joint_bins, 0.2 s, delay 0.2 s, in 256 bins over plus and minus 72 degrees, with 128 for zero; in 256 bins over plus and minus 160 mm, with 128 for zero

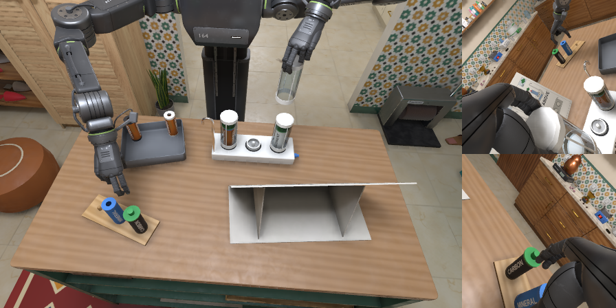R joints 94 41 -104 75 84 -46 22, 665 -215 165, -2 0 -100, 96 29 -2, 69, tips 12 -2 105, 20 79 106, 6 80 105, -8 34 56, -18 33 50. L joints 149 76 -119 133 104 -68 26, 388 218 354, 0 0 -100, -85 53 0, 49, tips 12 -6 104, 20 -68 105, 6 -68 106, -8 -36 47, -18 -35 43. Torso joints 739. Base. Camera 1012 85 775, -59 -3 -80, -6 100 2

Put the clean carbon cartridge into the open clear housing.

126 122 131 117 130 127 124 218 128 128 128 128 128 128 128 128 128 128 128 128 128 128 128 128 128 128 128 128 128 128 110 128 128 128 128 128 128 128 128 128 128 128 128 128 128 128 128 128 128 128
